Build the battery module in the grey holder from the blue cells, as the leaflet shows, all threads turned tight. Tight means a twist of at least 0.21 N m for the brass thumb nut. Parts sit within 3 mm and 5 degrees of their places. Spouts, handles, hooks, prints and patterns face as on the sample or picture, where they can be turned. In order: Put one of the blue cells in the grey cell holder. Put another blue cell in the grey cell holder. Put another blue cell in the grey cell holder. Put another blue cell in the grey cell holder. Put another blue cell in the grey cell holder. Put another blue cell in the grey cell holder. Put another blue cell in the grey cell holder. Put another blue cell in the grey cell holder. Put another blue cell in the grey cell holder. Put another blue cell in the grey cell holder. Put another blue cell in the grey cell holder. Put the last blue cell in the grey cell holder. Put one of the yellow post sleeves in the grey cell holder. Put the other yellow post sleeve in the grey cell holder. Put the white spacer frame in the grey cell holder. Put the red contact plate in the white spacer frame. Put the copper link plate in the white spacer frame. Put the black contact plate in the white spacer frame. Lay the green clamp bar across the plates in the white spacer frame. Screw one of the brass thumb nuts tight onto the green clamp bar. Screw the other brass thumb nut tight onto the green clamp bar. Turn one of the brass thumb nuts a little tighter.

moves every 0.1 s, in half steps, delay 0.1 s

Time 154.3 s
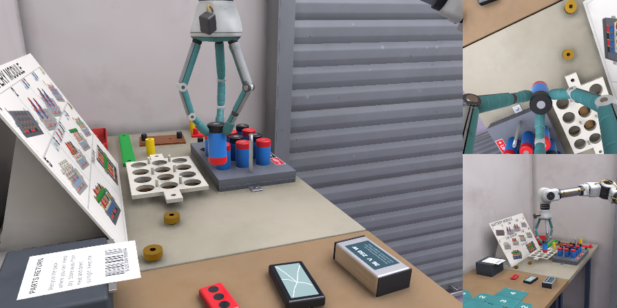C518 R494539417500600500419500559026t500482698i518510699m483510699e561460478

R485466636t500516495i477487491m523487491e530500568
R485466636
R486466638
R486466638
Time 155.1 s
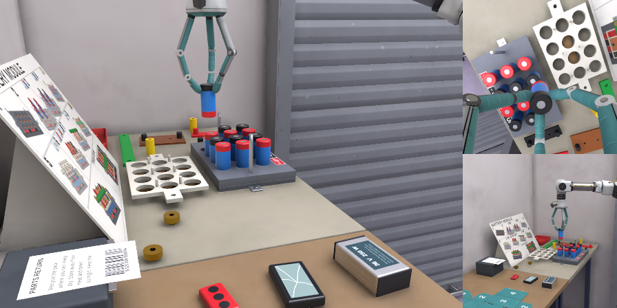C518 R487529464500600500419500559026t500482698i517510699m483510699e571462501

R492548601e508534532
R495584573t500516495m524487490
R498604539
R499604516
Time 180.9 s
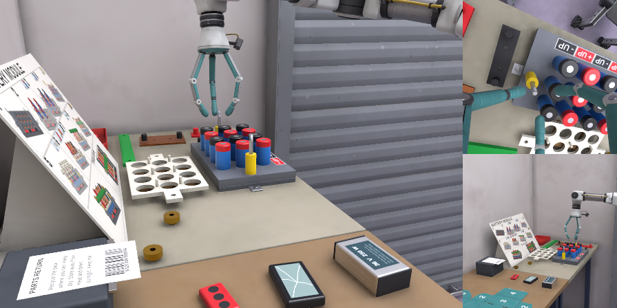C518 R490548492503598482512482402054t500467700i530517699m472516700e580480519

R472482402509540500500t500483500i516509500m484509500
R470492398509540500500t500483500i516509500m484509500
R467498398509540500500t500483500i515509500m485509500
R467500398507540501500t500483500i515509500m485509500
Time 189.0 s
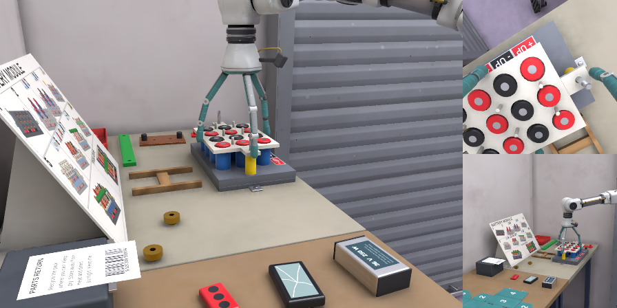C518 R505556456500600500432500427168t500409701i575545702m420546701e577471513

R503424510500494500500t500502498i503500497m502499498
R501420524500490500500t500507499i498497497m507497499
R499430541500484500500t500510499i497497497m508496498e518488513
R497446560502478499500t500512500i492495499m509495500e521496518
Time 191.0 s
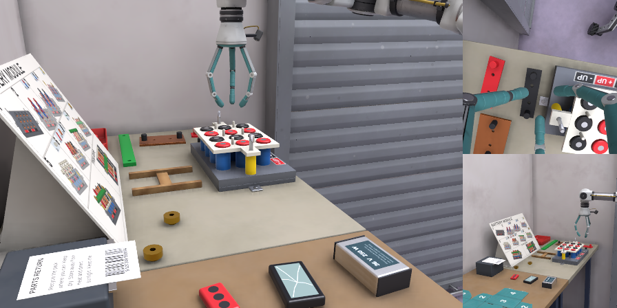C518 R500547514500600500498500400040t500476700i524514700m476514700e592478528

R497514581500470500500t500503500i496497500m505497500
R497518581500470500500t500502499i499499499m502499499e494508497
R497528576501472502500t500507498i494496498m506497498
R497538572503472501500t500501500i498499500m501499500
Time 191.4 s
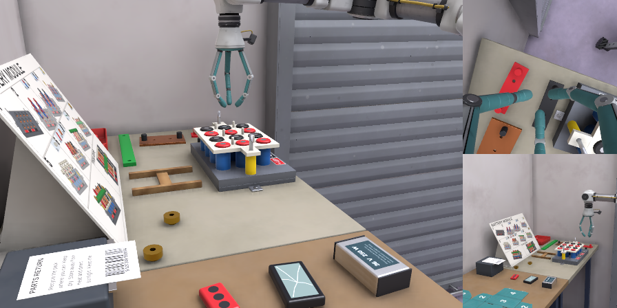C518 R499551528500600499515499401026t500481699i518510699m483510699e592480529

R498550562503476501500
R498562548503482501500m498501501
R500562531501488502500
R502554517t500499500i501501500
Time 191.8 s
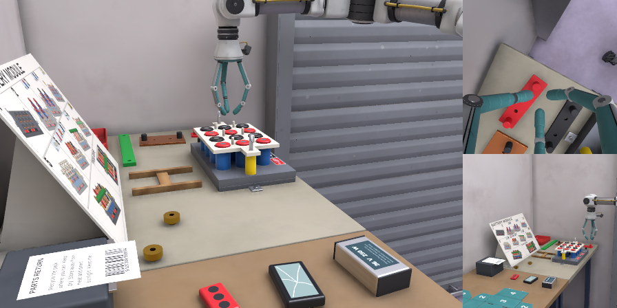C518 R498560538500600500528500404023t500482699i516509699m484509699e591483529

R504536507
R503518501500498500500
hold
hold
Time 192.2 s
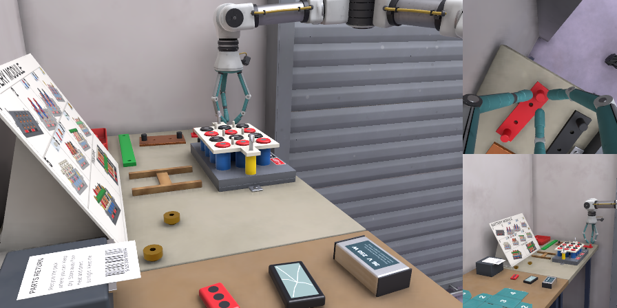C518 R498566540500600500530500405025t500481699i516510699m484509699e591486529

hold
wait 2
R503508496
R503520496
R504530498
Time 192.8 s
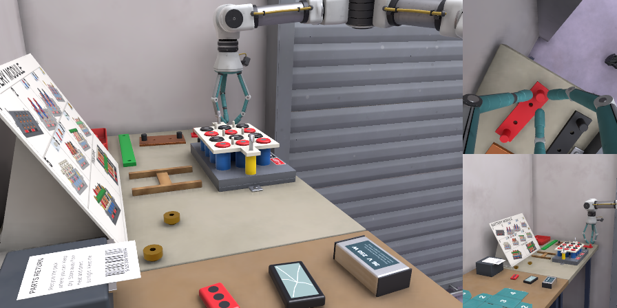C518 R498567540500600500530500405025t500481699i516510699m484509699e591486529

R504530498t500503500i498499500m502499500e490508494
R504520498t500505500i496498500m504498500e490506494
R503510496e487502493
Rt500505500i496498500m504498500
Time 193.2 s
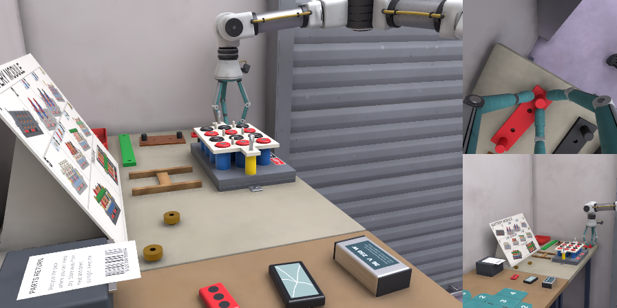C518 R498572540500600500530500405018t500485699i514508699m486508699e590487529

Rt500501500i499499500m501499500
Rt500508497i491494496m510494496
R504494498t500517493i479488490m521488490
R504482498t500524490i470483485m530483485
R504466498t500524490i469483485m531482484
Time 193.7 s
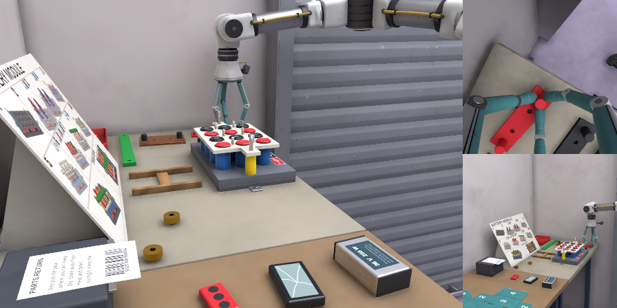C518 R498573540500600500530500405011t500489698i511506698m490506698e590487529

R504438495i469482484m531482484
R505412488i469482484m532482483
R510396472
R515396454501498502500e509470500
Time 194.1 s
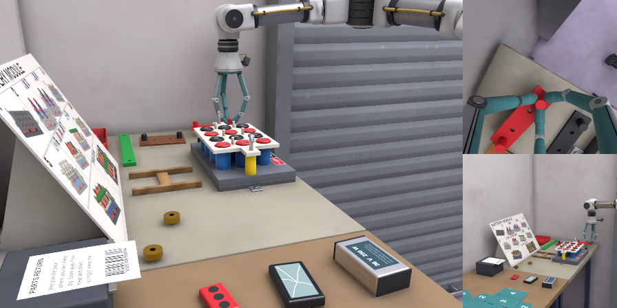C518 R498565539500600500530500405009t500490698i510506698m490506698e591485529

R519408432501496502500e515470503
R523424414501496502500
R527442400499494503500
R528456393
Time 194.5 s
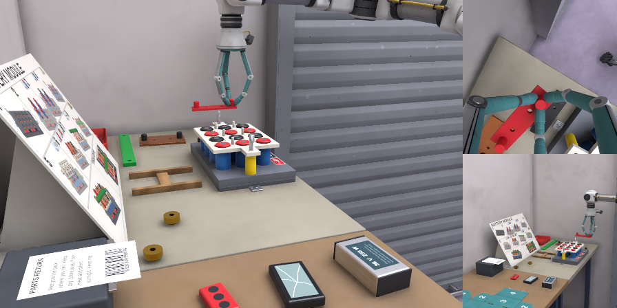C518 R500549530499600500532501405009t500490698i510506698m490506698e594480530

R529464390498494501500
R530466388498494501500e506486499
R529468386499494503500
R529468386499494503500
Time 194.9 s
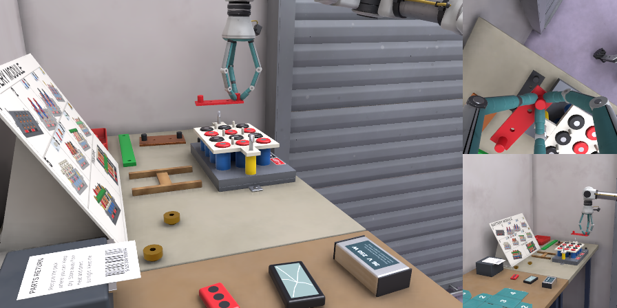C518 R505543512497600500535501406009t500490698i510506698m490506698e597479531

R529468386497494504500
R530468388496492502500
R530470388e486482487
R530470388499494503500e482476482
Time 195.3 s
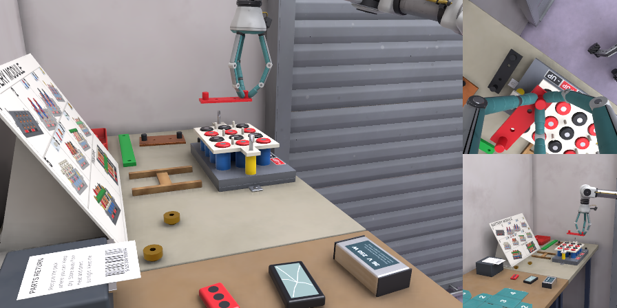C518 R509538495496600500538501407009t500490698i510506698m490506698e596476530

R529470386499494503500e481474481
R530472388499492503500e480474479
R528486389e476476476
R528506393498494501500
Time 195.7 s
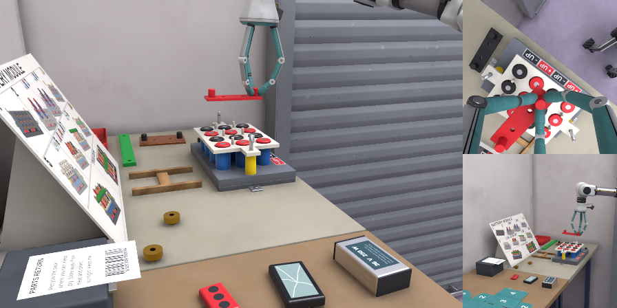C518 R514533474494600499542502409009t500490698i510506698m490506698e593472527

R523538409498494501500
R519564432i468483484
R511566460
R507554483
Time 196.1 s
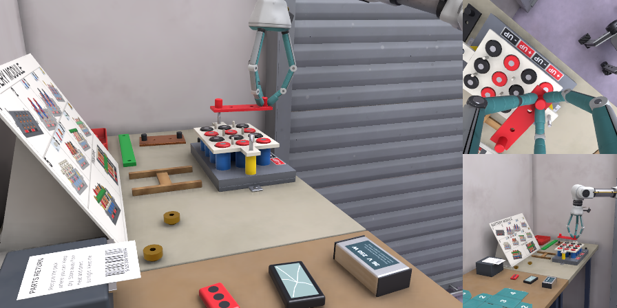C518 R518538458494600499545502411009t500490698i510506698m490506698e588470523

R503530494
R504512498499500503500
hold
hold
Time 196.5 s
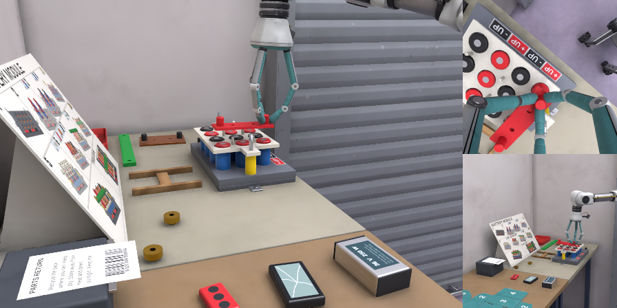C518 R518545456494600498545501411009t500490698i510506698m490506698e587473523

hold
R501502497498496496500
R501508497498494492500
R499512498m533483483
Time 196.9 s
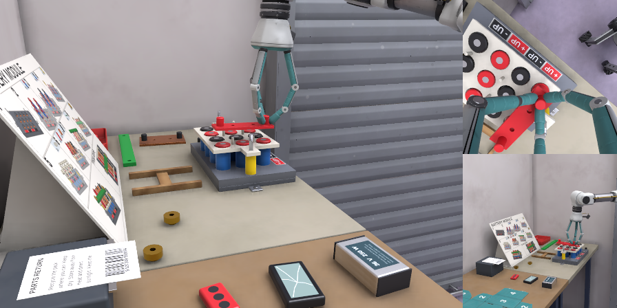C518 R518546456493600498545501411009t500490698i510506698m490506698e587473523

R502514499
R502514499e500500500
R504514498500500500500e500500500
R502516499e501504502
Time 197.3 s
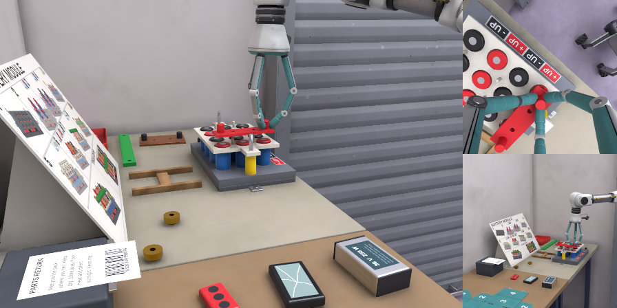C518 R518548456497600497547499412009t500490698i510506698m490506698e586474523

R501516497
R502516499
R504512498
R504506498
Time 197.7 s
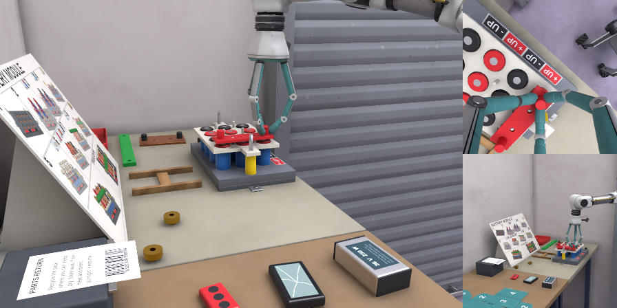C518 R518552456497600497547499412009t500490698i510506698m490506698e586474522

hold
hold
hold
Rt500517494i475487489m526487488
R504496498t500506498i491495497m509495497
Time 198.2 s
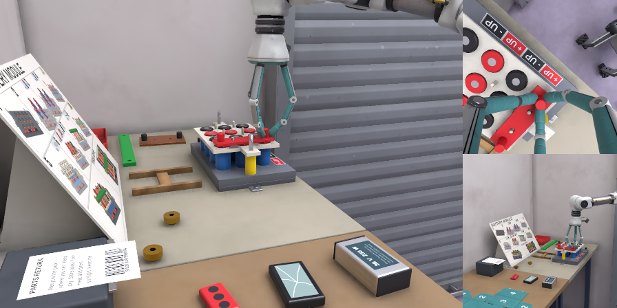C518 R518553456497600497547499412009t500490698i510506698m490506698e586475523

Rt500499500i501500500m499500500
R504492498t500499500i501501500m499501500
R502482499500502500500t500498500i501501500m499501500
R498468501500506500500t500501500i499500500m501500500
